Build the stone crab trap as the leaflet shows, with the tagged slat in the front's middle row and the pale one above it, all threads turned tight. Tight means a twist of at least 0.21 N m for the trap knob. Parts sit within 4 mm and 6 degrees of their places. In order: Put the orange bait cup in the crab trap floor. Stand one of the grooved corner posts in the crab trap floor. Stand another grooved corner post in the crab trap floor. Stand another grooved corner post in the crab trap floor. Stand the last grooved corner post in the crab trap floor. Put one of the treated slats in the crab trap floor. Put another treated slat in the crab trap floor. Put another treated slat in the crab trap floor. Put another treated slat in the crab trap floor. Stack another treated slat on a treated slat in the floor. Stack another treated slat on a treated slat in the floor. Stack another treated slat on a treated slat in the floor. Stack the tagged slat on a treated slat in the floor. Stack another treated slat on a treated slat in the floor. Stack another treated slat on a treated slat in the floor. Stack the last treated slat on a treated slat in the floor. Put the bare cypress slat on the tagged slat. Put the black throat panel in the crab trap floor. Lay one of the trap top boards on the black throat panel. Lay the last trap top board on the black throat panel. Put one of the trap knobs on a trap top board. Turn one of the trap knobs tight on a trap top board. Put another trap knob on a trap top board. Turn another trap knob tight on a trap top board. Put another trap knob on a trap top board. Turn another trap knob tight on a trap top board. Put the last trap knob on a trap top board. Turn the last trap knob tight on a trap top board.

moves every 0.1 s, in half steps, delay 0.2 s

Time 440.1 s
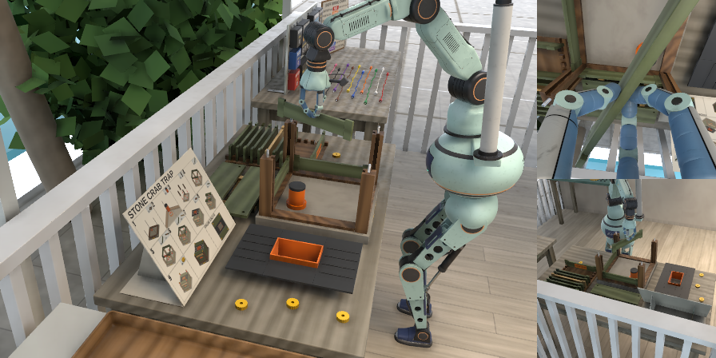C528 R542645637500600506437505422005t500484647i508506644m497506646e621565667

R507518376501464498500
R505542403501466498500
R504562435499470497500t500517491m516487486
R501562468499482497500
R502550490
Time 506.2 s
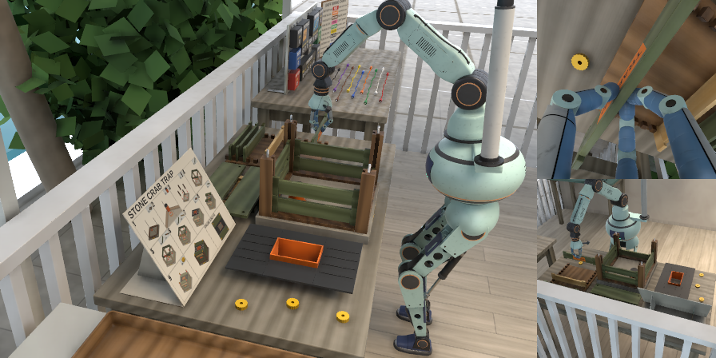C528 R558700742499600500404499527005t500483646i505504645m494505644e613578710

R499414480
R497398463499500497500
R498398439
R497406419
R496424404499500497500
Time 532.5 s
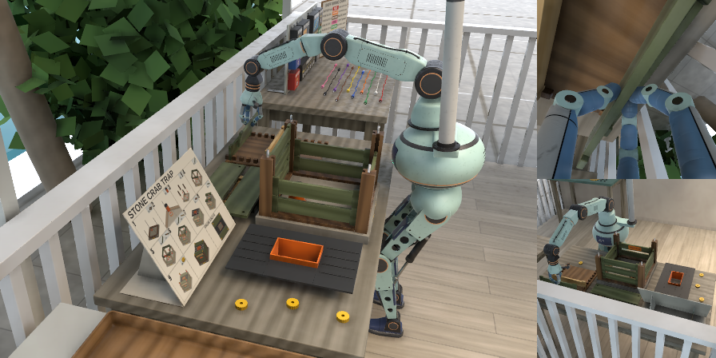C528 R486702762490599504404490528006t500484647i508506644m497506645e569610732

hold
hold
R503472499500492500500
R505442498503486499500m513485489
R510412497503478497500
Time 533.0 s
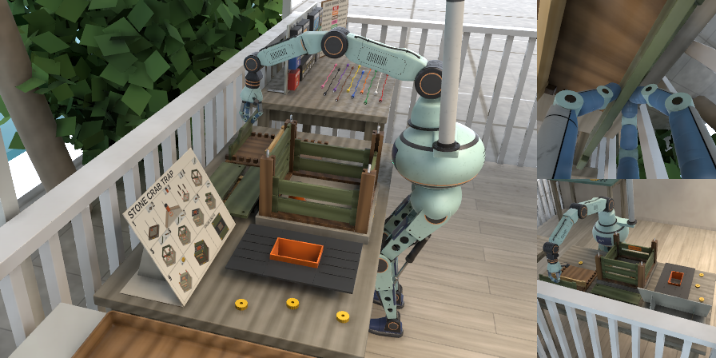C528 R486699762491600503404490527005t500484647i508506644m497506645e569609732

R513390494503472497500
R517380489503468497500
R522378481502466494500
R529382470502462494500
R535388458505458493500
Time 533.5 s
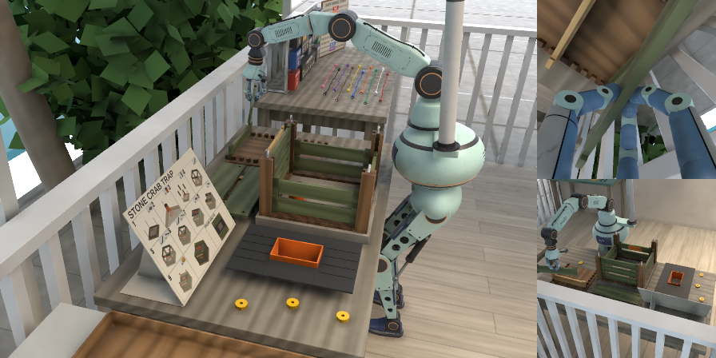C528 R490672760492600505400491502005t500484647i508506644m497506646e574593729

R549406440505458493500
R560430422503458493500
R569458411502460494500
R574482402502462494500m512484488
R579494400503464493500
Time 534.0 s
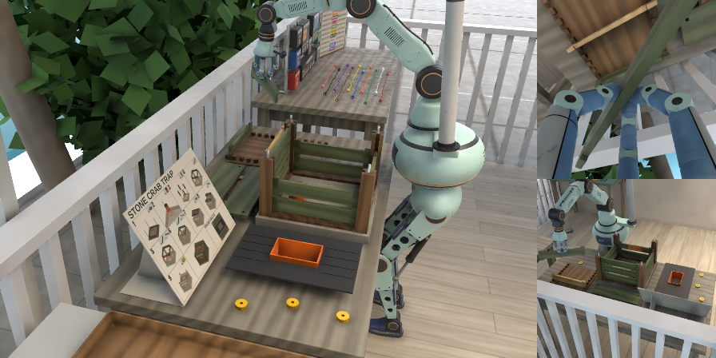C528 R503647745494600506407497464005t500484647i508506644m497506646e586571720

R580498404501466492500
R585500406500468494500
R586500409500468494500
R590498410500468494500
R591500413500468494500
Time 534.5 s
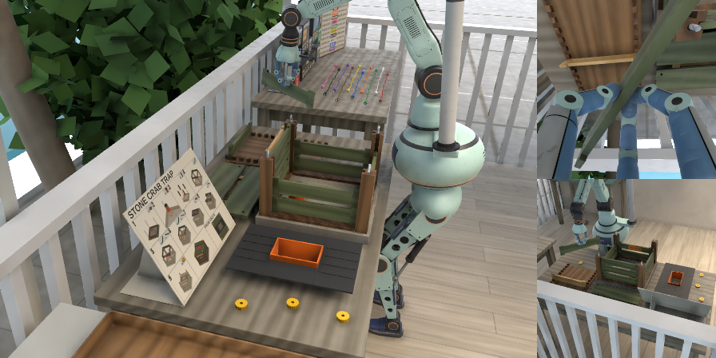C528 R525646719497600507423502436005t500484647i508506644m497506646e605553708

R593500414500468494500
R593502414500468494500t501518490m511484489
R592508417500466494500
R588518420499466491500
R573536432499466491500t500517491m516487486
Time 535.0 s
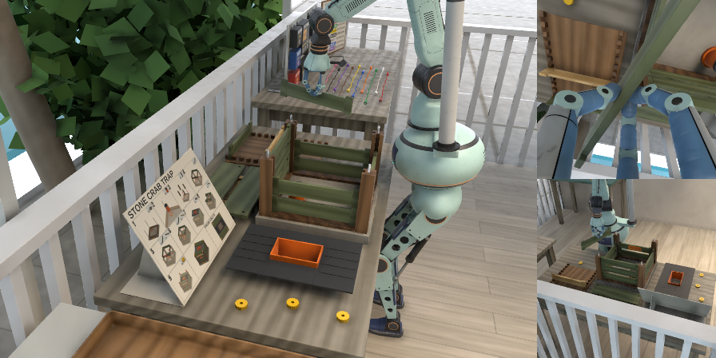C528 R550646695498600508447506415005t500484647i508506644m496506646e625543701

R554550450498470493500
R527552474500482496500
R510544491499494497500
R503526499
R500508500
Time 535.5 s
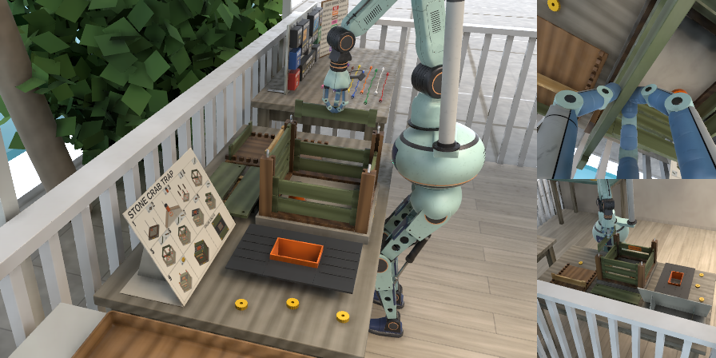C528 R565658682501600509470509405005t500484647i508506644m497506645e630542699

hold
hold
R498502499
R496508499
R496512499
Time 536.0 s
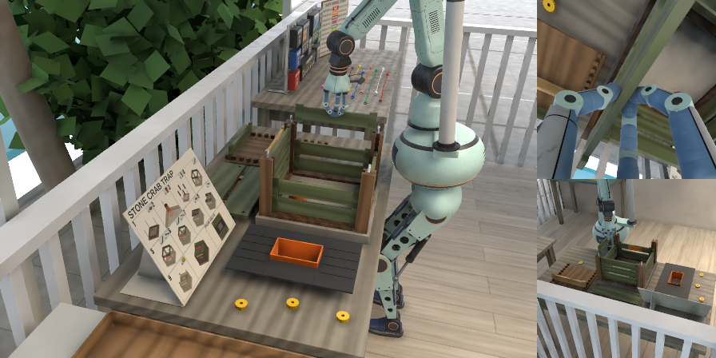C528 R565660682502600508469508405005t500484647i508506644m497506645e628543698

R498514499
R500514500
R502512501
hold
R500502500
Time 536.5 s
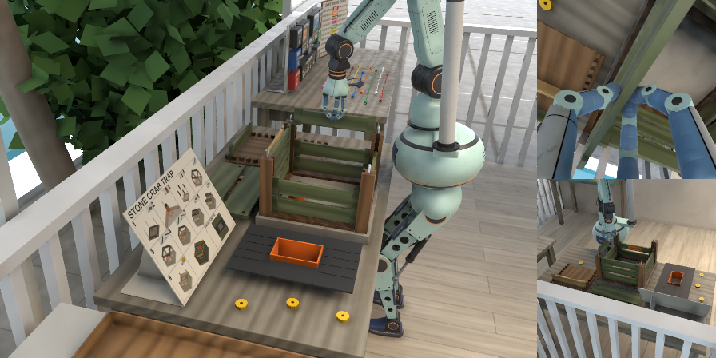C528 R565663682502600508469508405005t500484647i508506644m497506645e625543698

hold
hold
R502520501
R502540501497498501500m515486487
R500550500
R500552500
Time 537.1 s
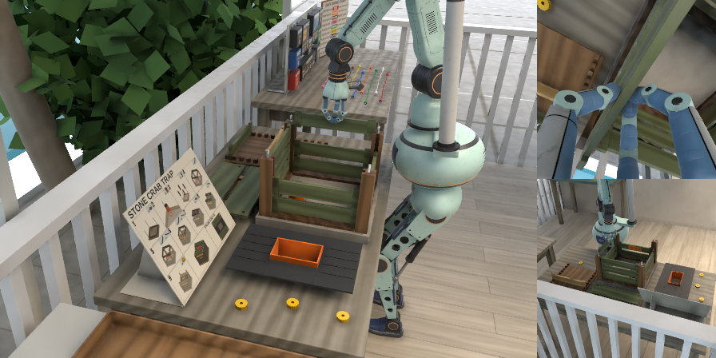C528 R565667682502600508470508405005t500484647i508506644m497506645e624544697

R502542501
R500528500t500513494i490493493m512489491
R500514500t500504498i496497498m504496497
Rt500499500i501500500m499501500
Rt500497500i503502500m497502500
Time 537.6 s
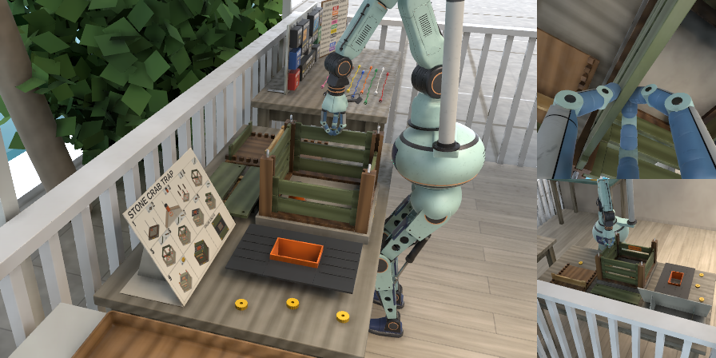C528 R565678682501600507470507405006t500484647i508506644m497506645e615547695

Rt500496500i504503500m496502500
Rt500495499i505502501m490504500
Rt500497500i505502502m489503501
Rt500501500i504501502m491502501
Ri503501501
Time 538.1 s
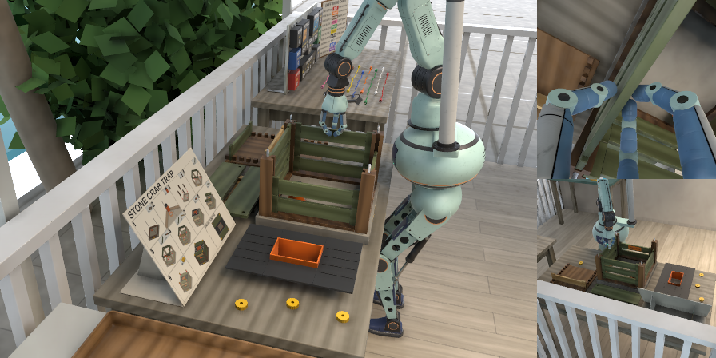C528 R565678682501600507470507405018t500478646i513509645m490509646e615548695

Ri502501501
hold
hold
R500472500i501500500
R494444504499504502500
R468438528500520504500
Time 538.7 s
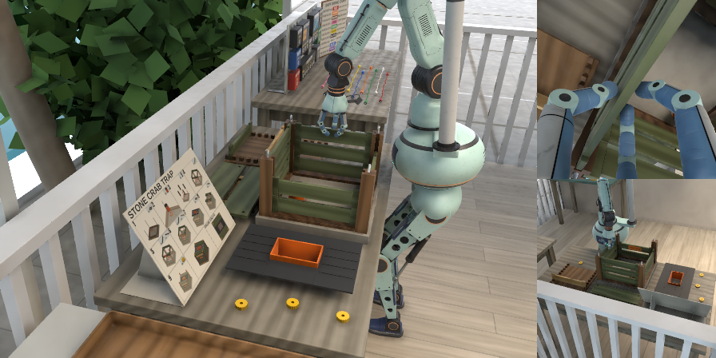C528 R565678682501600507470507405023t500480647i517510646m483511647e615548695

R436448555502536507500
R413470571499542508500
R403490580499542508500
R399502584501540509500
R399508584500538511500
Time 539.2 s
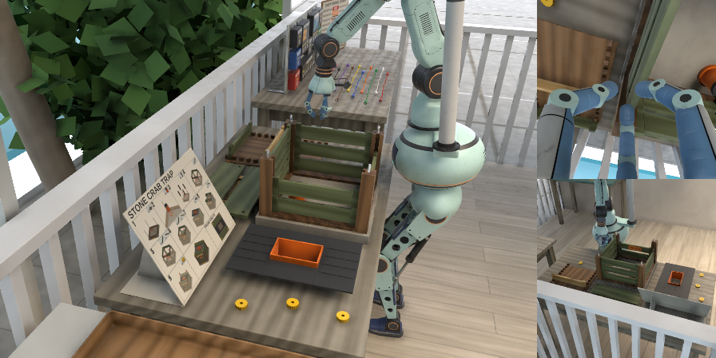C528 R550665694498600506446504416024t500480647i517510646m483511647e619546699

R401512584500536511500
R400514588500536511500
R402518587498536510500
R406520588498536510500
R407524591498536510500
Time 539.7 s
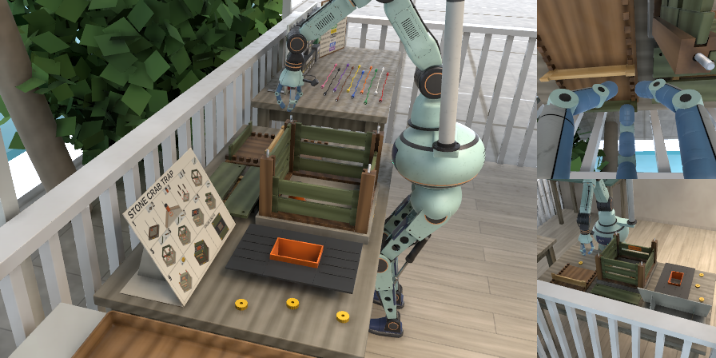C528 R523667717492599507420498440024t500480647i517510646m483511647e601555706

R409526592498536510500
R411530592498536510500
R414534591496538511500
R416548590496540511500
R421562588496540511500
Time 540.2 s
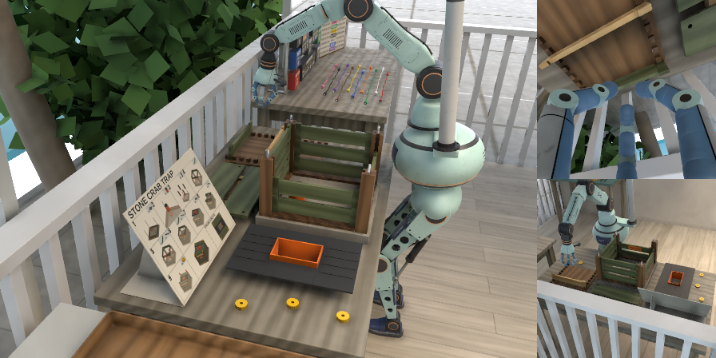C528 R498673742488599507405490471024t500480647i517510646m483511647e584573717

R431582574495542513500
R440600561495544513500
R456612541493542512500
R471616525494536510500
R485596511497524507500
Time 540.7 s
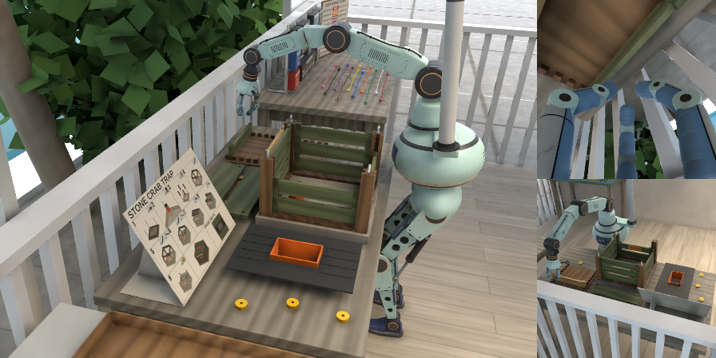C528 R479694763482598507402481511024t500480647i517510646m483511647e570604730

R493568502500512506500
R498536499
hold
hold
hold
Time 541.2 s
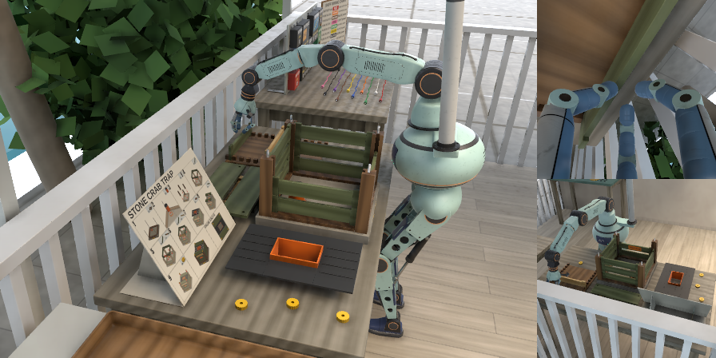C528 R476712765478597508406477526024t500480647i517510646m483511647e567622732

R500512496
R498522493501502498500
R498526495
R501524498
R505516498
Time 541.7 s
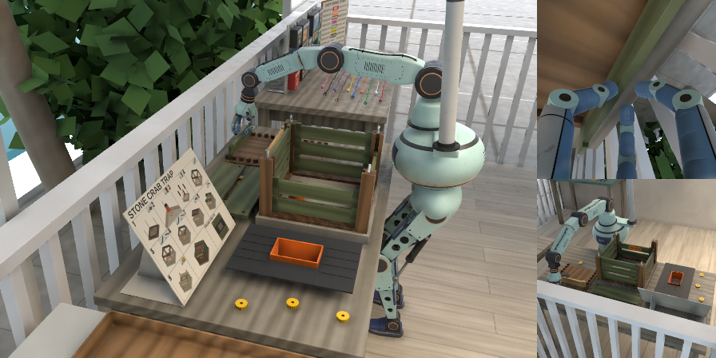C528 R476715764479597508407477527024t500480647i517510646m483511647e566624732

R512508496
R512506496
R510506497
R505506498
hold
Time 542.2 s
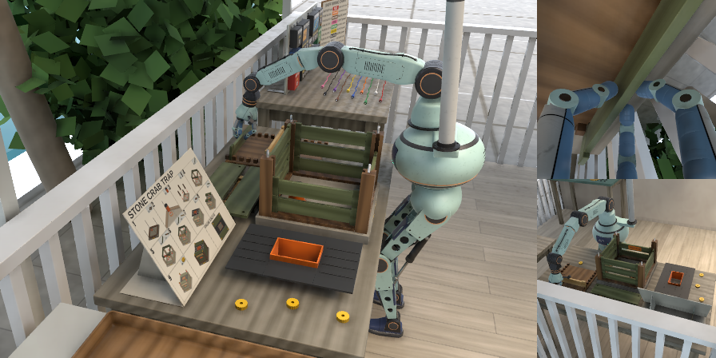C528 R478719764478597509407477527024t500480647i517510646m483511647e566623732

hold
Rt500505500i496498500m504497500
hold
Rt500505500i496498500m504497500
Rt500501500i496497500m504497500
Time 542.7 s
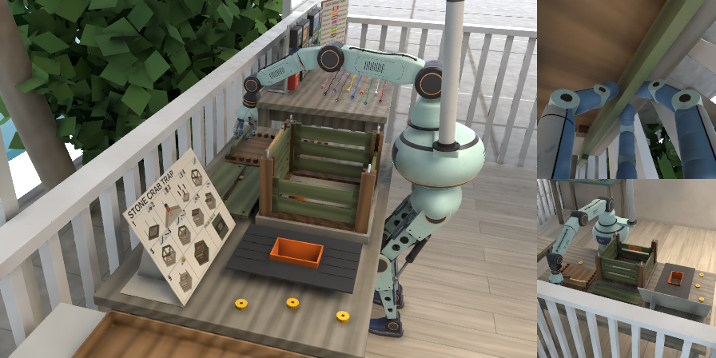C528 R478719763479597509407477527020t500483647i516509647m485509647e566622732

Ri500499500m505497500
Rt500500499m505496499
Rm506496499
Ri501500500m506495499
hold
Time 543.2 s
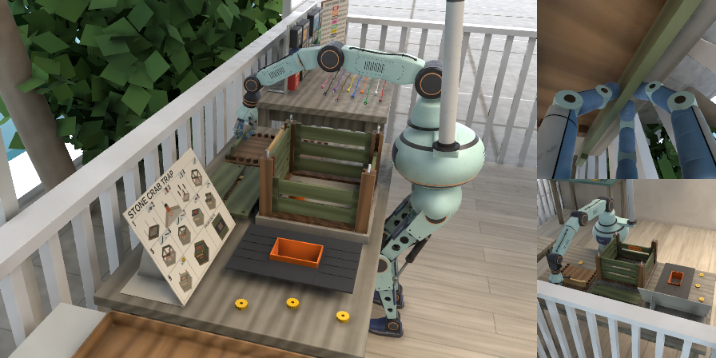C528 R478719763479597509407477527015t500483647i514508647m489507647e566622732

Ri499499499m502497498
Rt500507497i491495496m509493494
Rt500513494i484491491m516489488
R502496501t500517492i481489488m520486485
R504480500t500517491i486490490m516486487
R505458498i487490491
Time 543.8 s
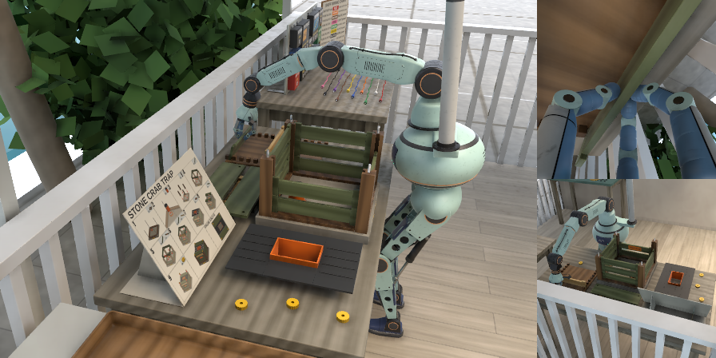C528 R478719763479597509407477527007t500484646i509507645m496506646e566623732

R503432497i486490490m515486488
R503422499m514486488
R502428501
R502448501
R500472500
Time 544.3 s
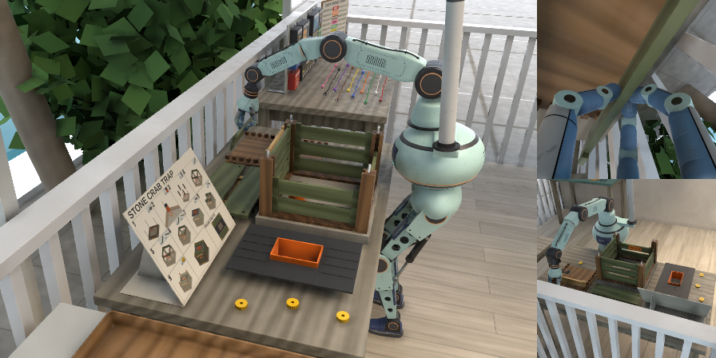C528 R479706763478597509407477527005t500484646i508506644m497506645e568611731

R500492500
hold
Rm513485489
R500494500
R500470496500498500500
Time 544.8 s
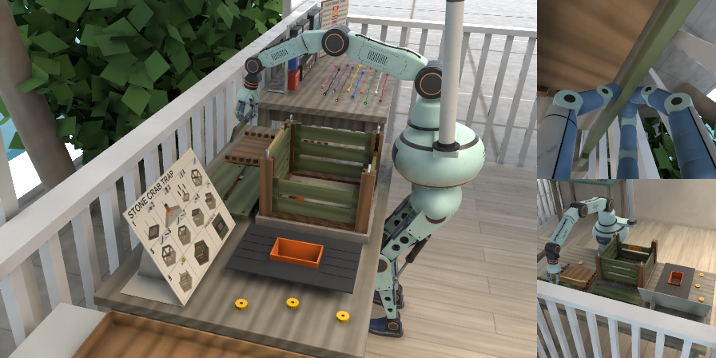C528 R479699763479597508407477527005t500484646i508506644m497506645e569607731

R500444489
R499418470501494498500
R497404447503486497500
R496406421504480495500
R496420404505478493500
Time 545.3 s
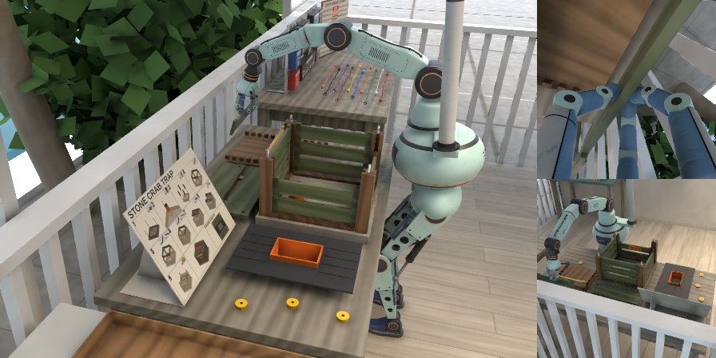C528 R479688760479597508406477525005t500484646i508506644m496505645e571600728

R495434391505474493500m512485489
R492448386505472493500
R493460379505472493500
R496466376505472493500
R500470376503470493500
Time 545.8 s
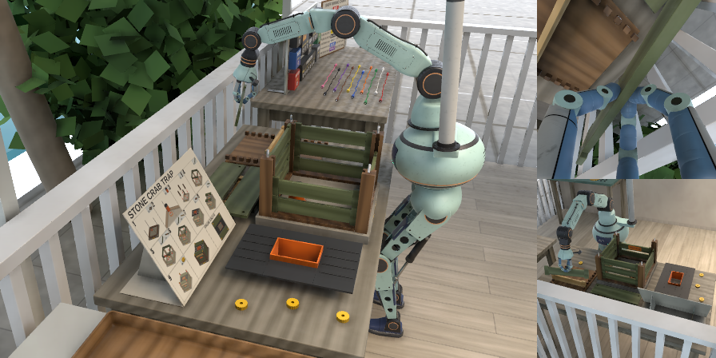C528 R478667733481598508402481502005t500484646i507506644m496505645e573587715

R503470375502468494500
R511474378502470494500m511484489
R521476379503470493500
R529478378505468493500
R538478379503468493500t500517492m517488487
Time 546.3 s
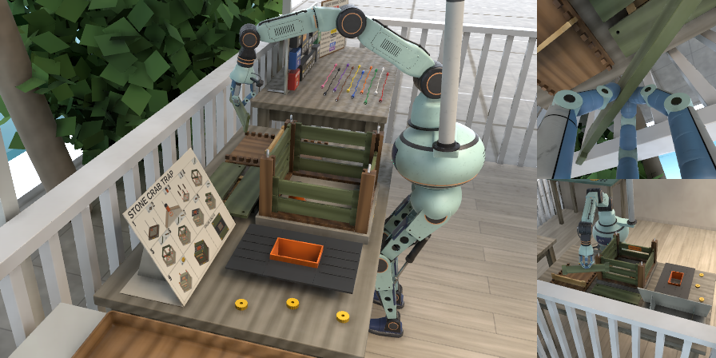C528 R479659699485599508404487473005t500484646i507506644m496505645e574584699

R548480386503468493500
R556484387503468493500
R563484391502468494500
R571486394500468494500
R577488399501470492500
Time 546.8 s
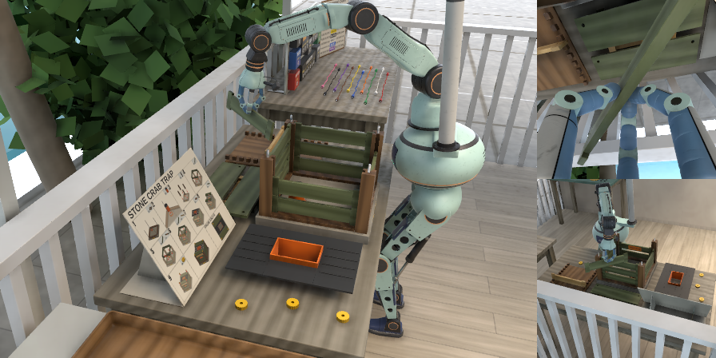C528 R491654667489599508416495445005t500484647i507505644m496505645e580577685

R582490403501470492500
R583492406500470494500
R586492404500470494500
R583492406501470492500
R583494406501470492500
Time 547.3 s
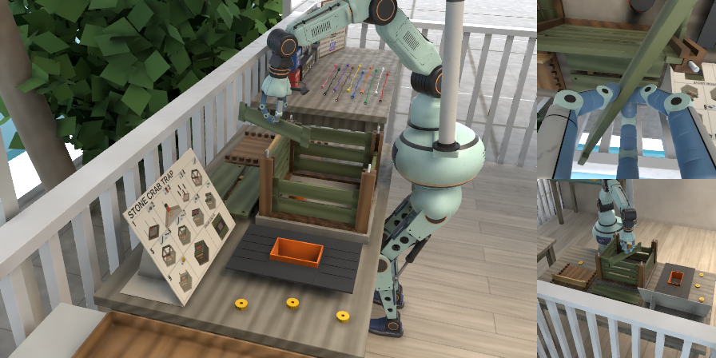C528 R512651639492599506436500423005t500484647i507505644m497506645e591567675

R583500406500470494500
R583504406500470494500
R575514417500474494500t500517491m515486487
R557528436500480496500
R531540463499488497500
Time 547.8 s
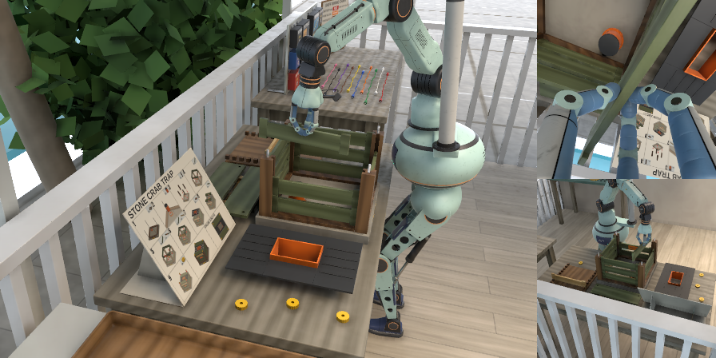C528 R536650613496600506461504408005t500484647i507505644m497506645e601564664

R511540489
R500526500
R499510502
hold
hold
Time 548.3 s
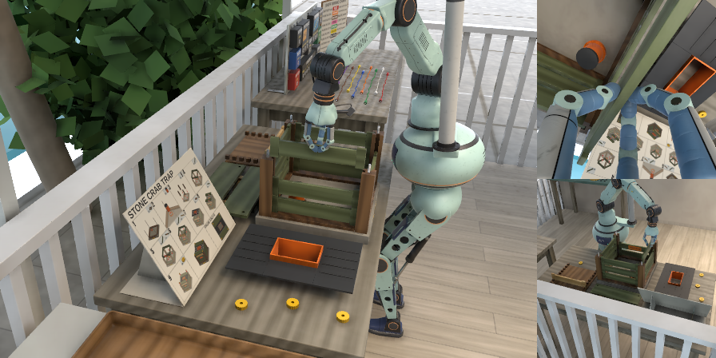C528 R544659604497600506470505405005t500484647i507505644m496505645e601566659

R504500501
R506504502503502499500
R506510502
R504514501502500501500
R502514501
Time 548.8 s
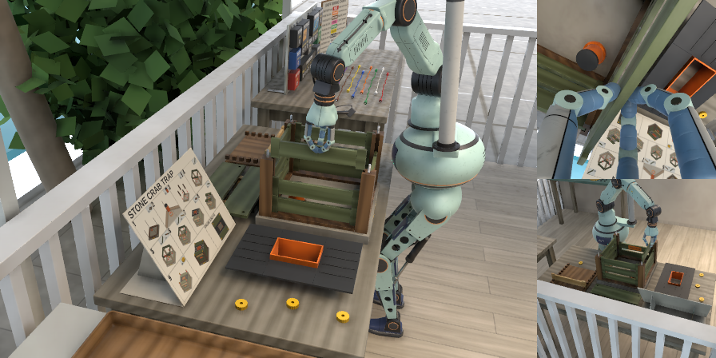C528 R545660604497600506470505405005t500484647i507505644m496505645e602566659

R502514501
R500510500
hold
hold
hold
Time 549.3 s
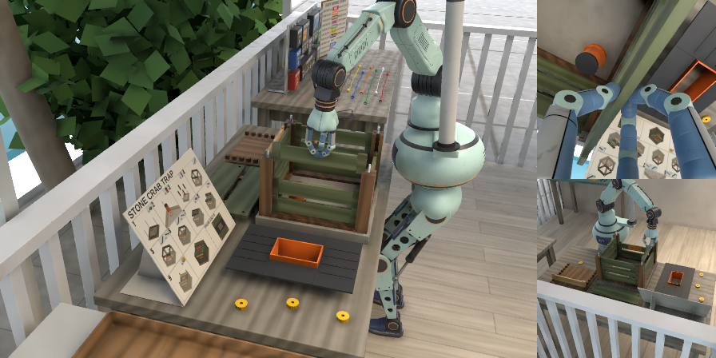C528 R545663604497600507470506405005t500484647i507505644m496505645e601567658

R500518500
R498538499
R498550499
R500552500
R500542500
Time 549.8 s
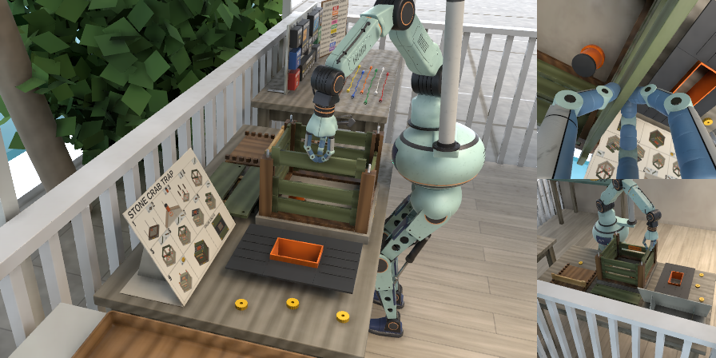C528 R545669604497600507470506405005t500484647i507505644m496505645e600569657

R500530500t500513493i489493493m511490491
R500514500t500504498i496497498m504496497
Rt500499500i501500500m499500500
Rt500497500i503502500m497502500
Rt500496500i504502500m496502500
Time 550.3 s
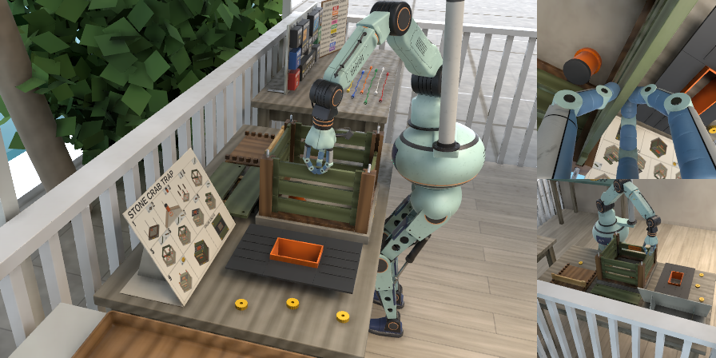C528 R545677604497600507470506405007t500483647i508506644m496506646e598572655

Rt500495499i505503501m489505500
Rt500498500i506502502m488504501
Rt500501500i505502502m491502501
Rm496500501
Rt500502500i502501501
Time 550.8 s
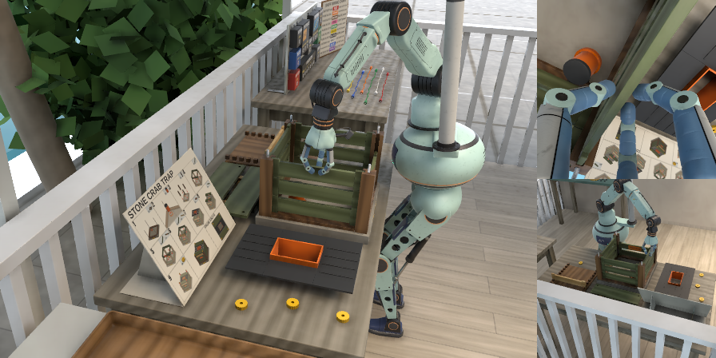C528 R545677604497600507470506405022t500478647i514509645m485510646e598572655

hold
hold
R500472500i501500500
R497444503500504500500
R482426525499516502500
R465426553497528501500
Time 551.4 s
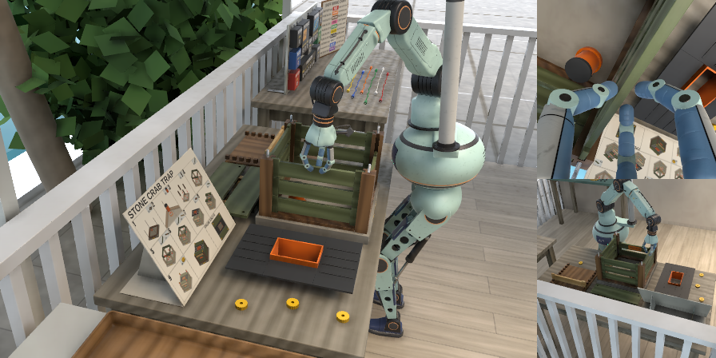C528 R545673604497600507469506405024t500480647i517510647m483510647e598571656

R447446578497534501500
R431472596497534501500
R427490601497532501500
R428502603499532502500
R428508605499530502500
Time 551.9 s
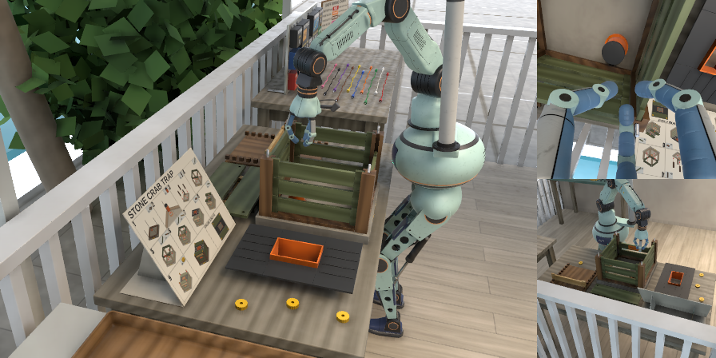C528 R531659623497600505445503417024t500480647i517510647m483510647e598565667

R430512604500528500500
R433518607500528500500
R441520608499528502500
R447522615499530504500
R457524616499530502500
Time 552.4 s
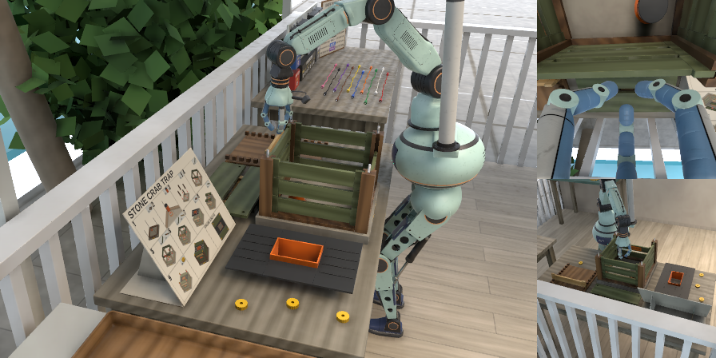C528 R512662652499600504424502435024t500480647i517510647m483510647e589568679

R467528620499530502500
R475530621499530502500
R486532621499530502500
R495534620499530502500
R505536620500528500500
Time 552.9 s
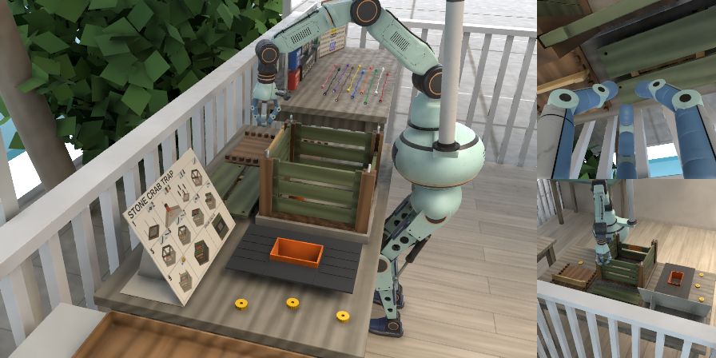C528 R502670684499600503408500460024t500480647i517510647m483510647e582572693

R512538620500528500500
R519540617497528501500
R525542614497528501500
R527546615500528500500
R525550614500530500500
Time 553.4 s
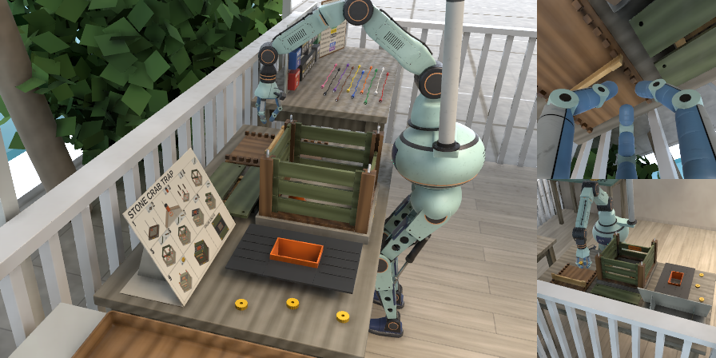C528 R505680717499600501401499486024t500480647i517510647m483510647e581575708

R525556608500530500500
R524568604500530500500
R520580587500532500500
R517588568500530500500
R508576540500520500500
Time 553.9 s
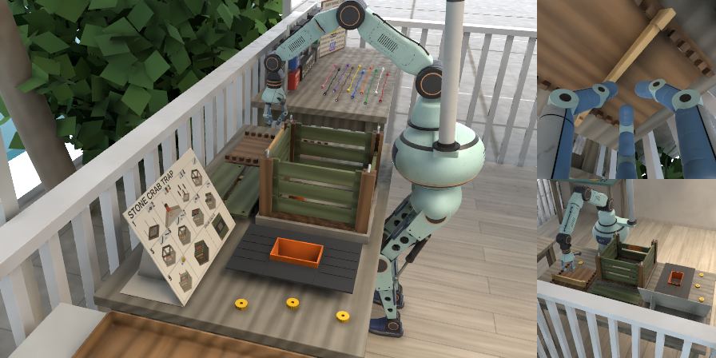C528 R512697747499600500401499515024t500480647i517510647m483510647e579581724

R503558514500510500500
R500530500
R499510497
hold
hold
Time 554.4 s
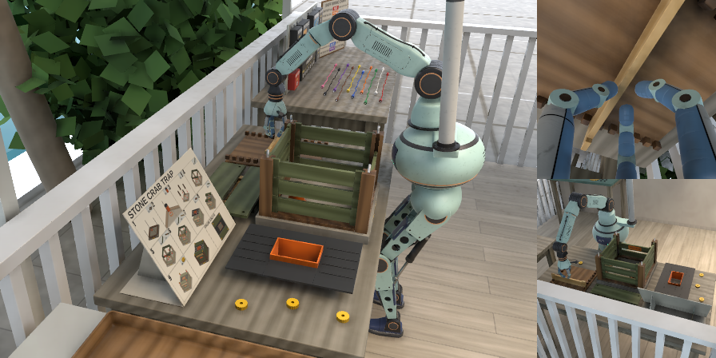C528 R513712754500600499404500528024t500480647i517510647m483510647e575593731

R501510503
R500520504
R499524502
R500524500
R500522500
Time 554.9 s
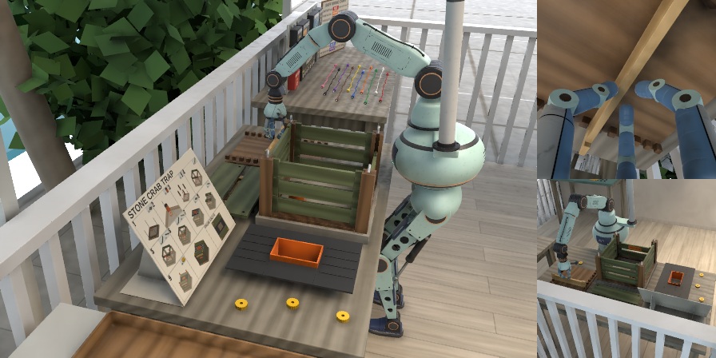C528 R513715755499600499404500527024t500480647i517510647m483510647e574594731

R500518500
R500512500
hold
hold
Rt500505500i496498500m504497500
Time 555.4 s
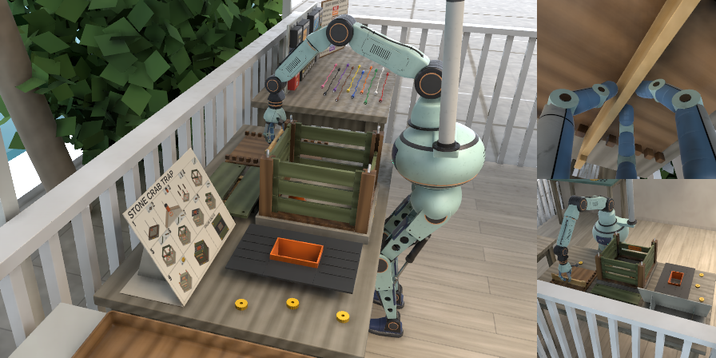C528 R513720755500600499404500527024t500480647i517510647m483510647e573598732

hold
Rt500505500i496498500m505497500
Rt500500499i495497500m505497500
Ri500499500m505497500
Rt500500499m506496499
Rm506496499
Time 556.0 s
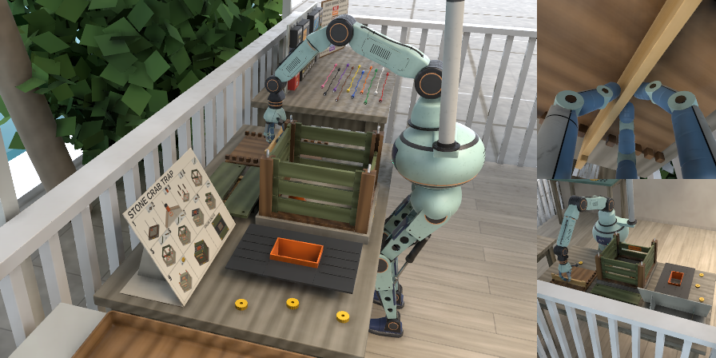C528 R513719755499600499404500527016t500483647i513508647m487508647e573598732

Rt500501500m506496499
Rm506496499
Rt500506497i492496496m508494495
Rt500513494i484492491m514490489
Rt500518491i480489487m518487484
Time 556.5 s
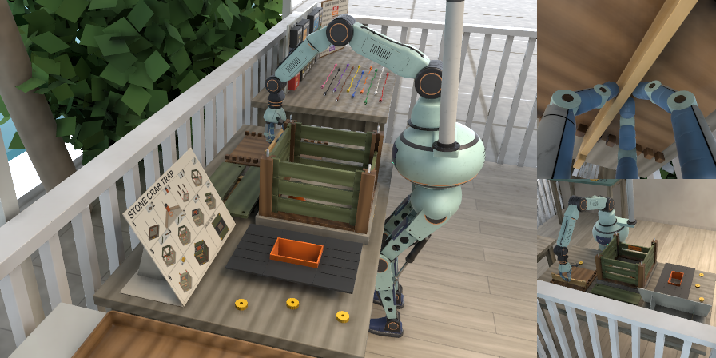C528 R513720755499600500404500527013t500481647i514508647m493506648e573598732

R500496500m516488487
R500480500i485491490
R500458500
R500436500
R500422500
